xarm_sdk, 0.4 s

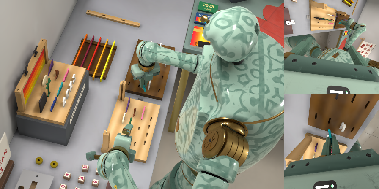R 293 -305 63, 0 -1 -100, -89 -46 0, 4. L 313 141 298, -9 -77 -64, -7 -63 77, 110. Base. Camera 269 944 1628, 1 -61 -80, -99 -13 9
right.set_servo_cartesian([292.6, -305.0, 62.7, -179.9, -0.5, -62.7])
right.set_gripper_position(32)
left.set_servo_cartesian([313.4, 140.5, 298.2, 129.6, 0.0, -6.6])
left.set_gripper_position(850)
base.move(0.0, 0.0, 0.0)

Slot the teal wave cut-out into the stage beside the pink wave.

right.set_servo_cartesian([276.8, -255.2, 74.5, -179.8, -0.2, -21.1])
right.set_gripper_position(1)
left.set_servo_cartesian([313.6, 140.4, 298.2, 129.6, 0.0, -6.6])
base.move(-0.1, 0.0, 0.0)
